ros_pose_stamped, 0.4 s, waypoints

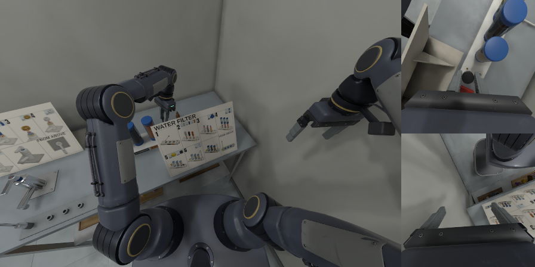R 260 -359 382, 0 0 -100, 0 100 0, 110. L 543 152 199, -20 24 -95, 76 65 1, 28. Base. Camera 46 -6 719, 59 -4 -80, -7 -100 0
right_pose: {position: {x: 0.2601, y: -0.3588, z: 0.3817}, orientation: {x: -0.001, y: -1.000, z: -0.001, w: 0.000}}
right_gripper: {position: 0.1100}
left_pose: {position: {x: 0.5426, y: 0.1523, z: 0.1987}, orientation: {x: -0.414, y: -0.896, z: -0.070, w: 0.143}}
left_gripper: {position: 0.0283}
base: {forward: 0.0000, left: 0.0000, turn_left: 0.000}

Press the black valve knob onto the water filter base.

right_pose: {position: {x: 0.2600, y: -0.3588, z: 0.3817}, orientation: {x: -0.001, y: -1.000, z: 0.000, w: 0.000}}
left_pose: {position: {x: 0.5483, y: 0.1464, z: 0.1071}, orientation: {x: -0.417, y: -0.895, z: -0.066, w: 0.142}}
left_gripper: {position: 0.0128}
